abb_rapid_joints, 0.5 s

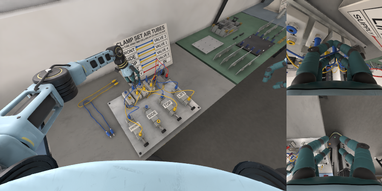R joints 103 75 -98 66 -83 101 -43, 442 -546 287, -8 12 -99, -83 -56 0, 25, tips 19 -20 131, 19 21 131, -19 20 131, -19 -21 131. L joints 72 15 -88 43 -72 68 3, 586 58 101, -7 -46 -89, 96 -27 7, 0, tips 19 3 132, 19 -8 133, -19 -5 131, -19 9 131. Torso joints 809. Base. Head 2 57. Camera 120 0 655, 54 2 -84, 3 -100 0
T_ROB_R: MoveAbsJ [103.0,75.3,-97.7,66.2,-82.9,101.4,-42.7], vmax, fine, tool0;
T_ROB_R: g_MoveTo 24.9;
T_ROB_R: Set_thumb [18.6,-20.3,131.2];
T_ROB_R: Set_index [18.6,20.8,131.2];
T_ROB_R: Set_middle [-18.6,20.4,131.1];
T_ROB_R: Set_ring [-18.6,-20.7,131.1];
T_ROB_L: MoveAbsJ [72.5,14.7,-88.2,42.7,-72.0,67.9,3.4], vmax, fine, tool0;
T_ROB_L: g_MoveTo 0.0;
T_ROB_L: Set_thumb [18.6,3.3,131.9];
T_ROB_L: Set_index [18.6,-7.6,133.3];
T_ROB_L: Set_middle [-18.6,-4.6,131.2];
T_ROB_L: Set_ring [-18.6,8.5,131.2];
Set_torso [808.8];
Set_base [0.0,0.0,0.0];
Set_head [1.5,57.4];

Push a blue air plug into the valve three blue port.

T_ROB_R: MoveAbsJ [103.0,74.9,-97.7,65.8,-82.9,101.5,-42.8], vmax, fine, tool0;
T_ROB_R: g_MoveTo 24.6;
T_ROB_R: Set_ring [-18.6,-20.4,131.1];
T_ROB_L: MoveAbsJ [72.7,14.9,-88.5,43.3,-72.4,68.0,4.1], vmax, fine, tool0;
T_ROB_L: Set_thumb [18.6,-0.6,128.9];
T_ROB_L: Set_index [18.6,2.5,127.2];
T_ROB_L: Set_middle [-18.6,0.9,127.8];
T_ROB_L: Set_ring [-18.6,1.1,127.8];
Set_torso [807.8];
Set_base [0.1,0.2,0.0];
